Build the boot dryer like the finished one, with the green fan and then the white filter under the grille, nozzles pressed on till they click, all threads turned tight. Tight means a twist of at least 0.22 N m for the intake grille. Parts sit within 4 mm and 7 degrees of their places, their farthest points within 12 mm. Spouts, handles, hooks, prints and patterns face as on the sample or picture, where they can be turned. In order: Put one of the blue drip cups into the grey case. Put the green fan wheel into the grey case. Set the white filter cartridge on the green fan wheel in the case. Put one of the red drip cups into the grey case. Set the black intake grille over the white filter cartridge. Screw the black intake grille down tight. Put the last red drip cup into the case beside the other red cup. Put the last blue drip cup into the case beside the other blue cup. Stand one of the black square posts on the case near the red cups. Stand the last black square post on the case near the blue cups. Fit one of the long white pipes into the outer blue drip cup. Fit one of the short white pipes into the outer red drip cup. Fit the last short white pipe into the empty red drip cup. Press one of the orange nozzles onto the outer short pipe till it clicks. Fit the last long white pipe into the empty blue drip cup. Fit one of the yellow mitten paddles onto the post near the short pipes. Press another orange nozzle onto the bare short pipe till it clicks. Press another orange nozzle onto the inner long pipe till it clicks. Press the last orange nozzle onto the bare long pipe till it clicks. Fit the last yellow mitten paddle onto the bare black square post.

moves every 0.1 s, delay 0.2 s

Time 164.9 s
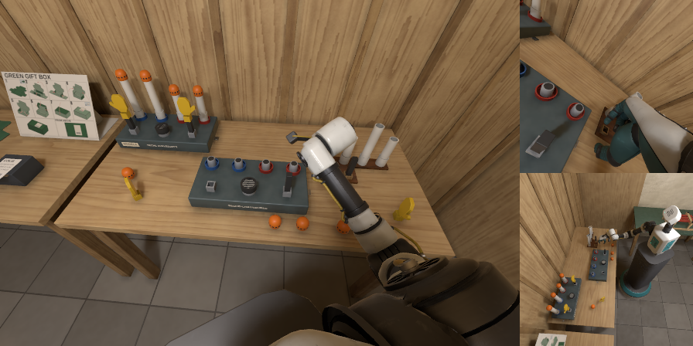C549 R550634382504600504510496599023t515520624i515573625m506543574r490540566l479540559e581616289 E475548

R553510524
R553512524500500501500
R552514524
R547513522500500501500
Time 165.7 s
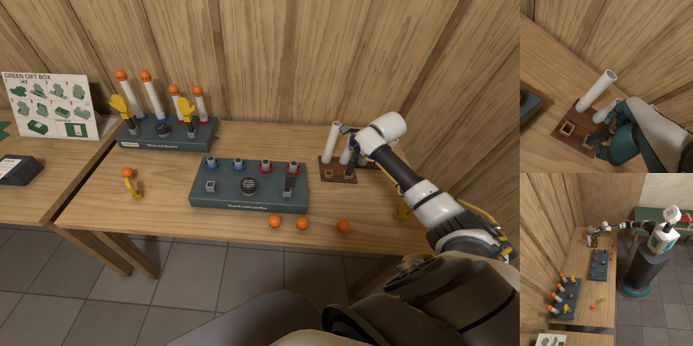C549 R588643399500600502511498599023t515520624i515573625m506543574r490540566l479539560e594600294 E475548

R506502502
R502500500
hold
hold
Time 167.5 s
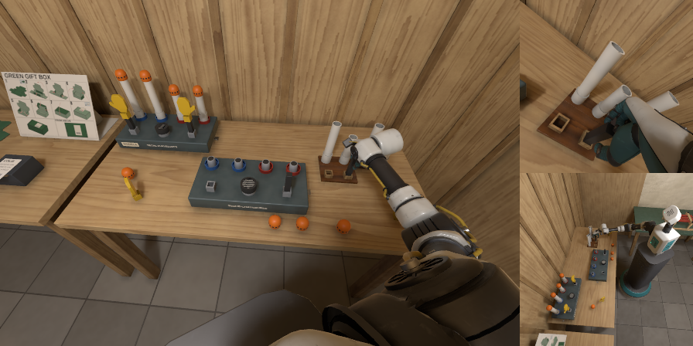C549 R592658401501600503511497599022t515521624i515572626m506543574r490540566l479539560e587606295 E475548

Rt500503500i500495500
Rt500503500i500495500
Rt500503500i500495500
Rt500503500i500495500
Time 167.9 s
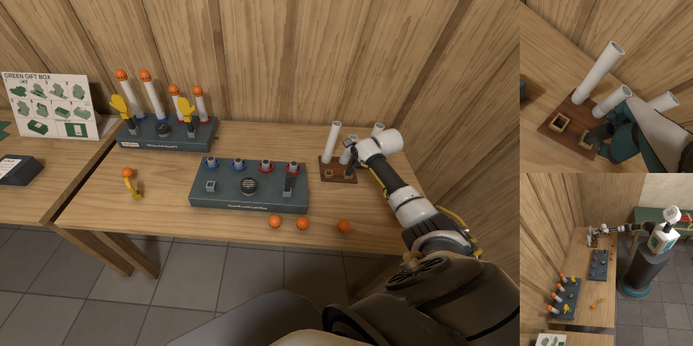C549 R592658401501600503511497599014t515525624i516566626m506543574r490540566l479539560e587606295 E475548

Rt500503500i500494500
Rt500504500i500494500
Rt500499500i501494500
Rt501509498i502490497m500500499r500500499l500501499
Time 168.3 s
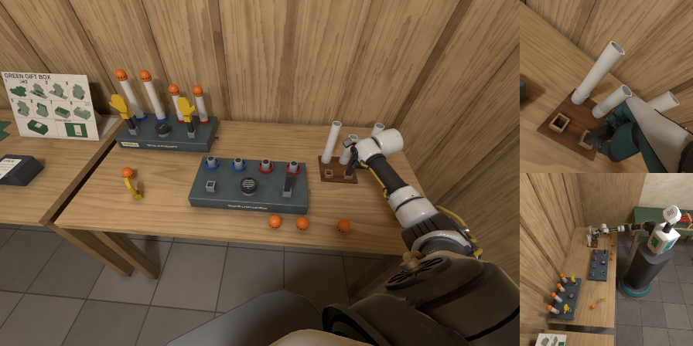C549 R592658401501600503511497599009t515528624i516560626m506543574r490540566l479539560e587606295 E475548

Rt502520494i504481492m500500497r500500497l501500498
Rt503530489i505475487l501500497
Rm500500497r500500497l501501497
R499491499t503529489i503474487m500500497r500500497l501500497
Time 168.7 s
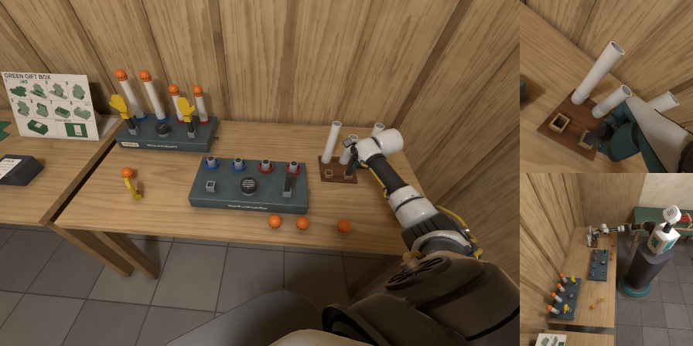C549 R592658401501600503511497599007t515529624i517558625m506543571r490540564l479539558e587606295 E475548

R499477499m500500497r500500497l501500498
R494461498500496500500m500500497r500500497l500500498
R486451496500490500500
R472451494500485500500t505528489m500500497r500501497l500500498
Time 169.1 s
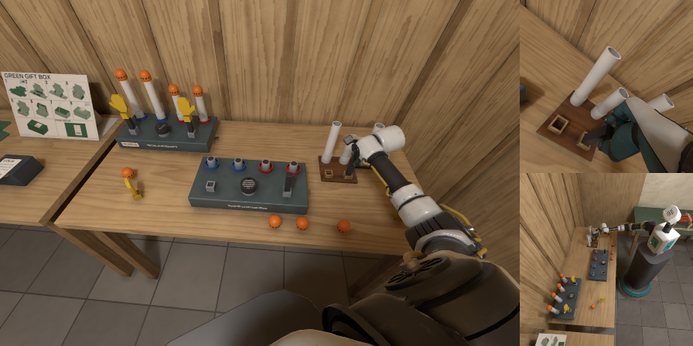C549 R592651401501600503509497600006t514530624i518558625m506544568r490540560l479539555e590603295 E475548

R459457492500482500500
R448468489499481501500m500500497l500501498
R442476488499481501500
R440482488500481500500i503473487m500501498r499501499
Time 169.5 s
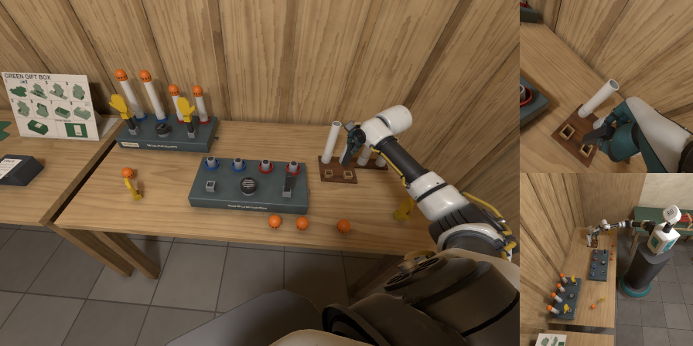C549 R578635399500600503488497599006t514530624i518558625m506544565r490541558l479540552e596597294 E475548

R439486489500481500500
R438489489500481500500t506528489m500501499r500501499l500501499
R438491488500481501500
R437493488500480500500
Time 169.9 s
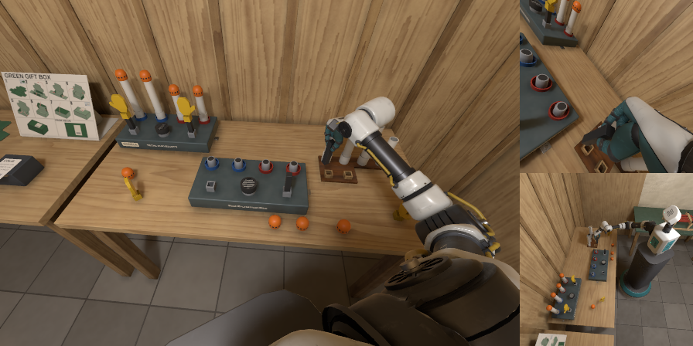C549 R556630395500600502464498593006t515530624i517558625m506545563r490541557l478541551e588603297 E475548

R438494488500480500500r499502499
R438496488499481500500
R438497487499481501500
R438498487500481501500
